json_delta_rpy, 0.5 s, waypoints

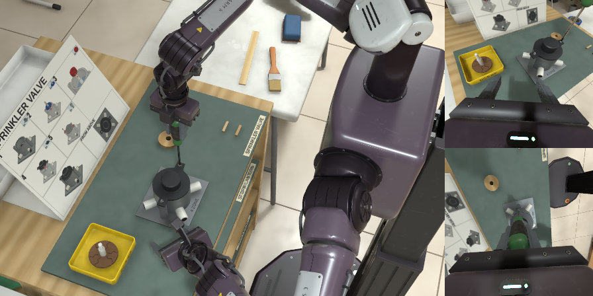R 494 -4 250, -1 4 -100, -99 13 1, 29. L 422 218 130, 63 -43 -65, -57 -82 0, 76. Base. Camera 91 801 1434, 19 -55 -81, -94 -35 1

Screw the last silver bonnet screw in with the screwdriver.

{"right": {"position": {"x": 1.1, "y": 0.1, "z": -2.7}, "rotation": {"roll": -0.4, "pitch": -0.2, "yaw": -21.6}, "grip": 0.00}, "left": {"position": {"x": 0.5, "y": 0.0, "z": -0.2}, "rotation": {"roll": -0.1, "pitch": -0.4, "yaw": 0.0}}, "base": {"forward": 0.0, "left": -0.1, "turn_left": 0.0}}
